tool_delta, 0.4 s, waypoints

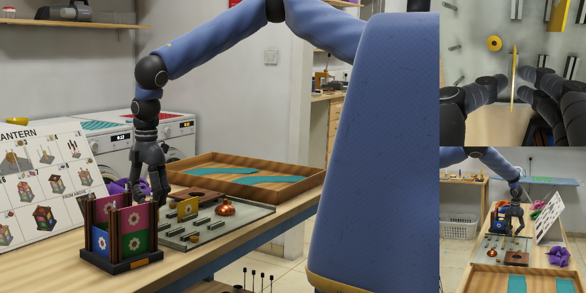R -188 435 1422, 1 100 0, 79 -1 -61, 12, tips 0 -18 176, 15 16 178, -15 17 178. Camera 506, 0 19 98, 100 -2 0

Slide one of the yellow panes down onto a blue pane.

R500500500500500500488t500508501i500491500m500491500
